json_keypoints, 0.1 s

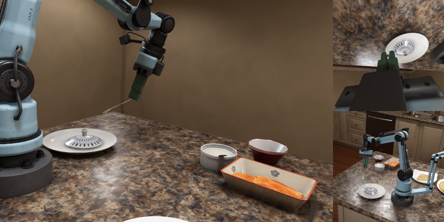R 280 207 146, -29 12 -95, -36 -93 0, 6. Camera 150 -626 309, 26 94 -24, 97 -24 8
{"arm": {"points": [315.2, 193.0, 260.2, 284.9, 219.3, 146.3, 275.4, 194.8, 146.2]}}

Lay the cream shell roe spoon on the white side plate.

{"arm": {"points": [276.6, 178.5, 245.7, 246.8, 212.2, 134.0, 235.0, 196.1, 134.1]}}
